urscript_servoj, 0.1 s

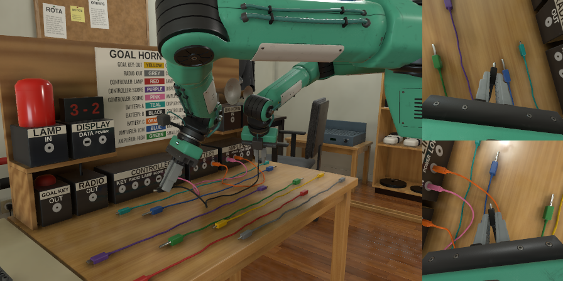R joints 88 5 -111 91 -107 94 -24, 560 -13 77, 22 -43 -88, -92 -40 -3, 11. L joints 95 57 -120 110 -123 80 -52, 564 410 88, 22 44 -87, 91 -42 2, 11. Torso joints 661. Base. Camera -57 955 359, 64 -74 -19, -76 -65 0
servoj([1.5286, 0.0887, -1.9418, 1.5814, -1.8702, 1.6381, -0.4232]) # right
rq_move(230) # right
servoj([1.6543, 0.9957, -2.0912, 1.9251, -2.1495, 1.4033, -0.9104]) # left
rq_move(230) # left
set_torso([0.661])
set_base([0.000, 0.000, 0.0000])

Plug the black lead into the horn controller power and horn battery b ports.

servoj([1.5558, 0.0863, -1.9478, 1.5991, -1.9158, 1.5836, -0.5464]) # right
rq_move(255) # right
servoj([1.6518, 0.9686, -2.0848, 1.9482, -2.1926, 1.3408, -1.0007]) # left
rq_move(255) # left
